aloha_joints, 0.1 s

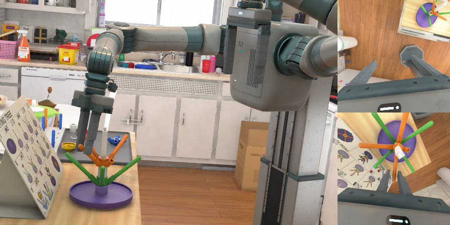R joints 89 8 -98 74 84 -71 -138, 712 60 1058, 17 12 -98, -44 90 3, 28. L joints 123 70 -87 124 119 -111 60, 403 381 1343, 0 0 -100, 0 -100 0, 128. Torso joints 859. Camera 1136 1488 1519, -43 -88 -22, -90 42 9
[2.144, 1.225, -1.523, 2.170, 2.084, -1.929, 1.046, 1.00, 1.553, 0.134, -1.713, 1.292, 1.473, -1.247, -2.405, 0.21, 0.859]

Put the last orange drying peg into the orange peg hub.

[2.144, 1.225, -1.522, 2.171, 2.085, -1.929, 1.047, 1.00, 1.581, 0.149, -1.697, 1.325, 1.488, -1.274, -2.393, 0.21, 0.859]
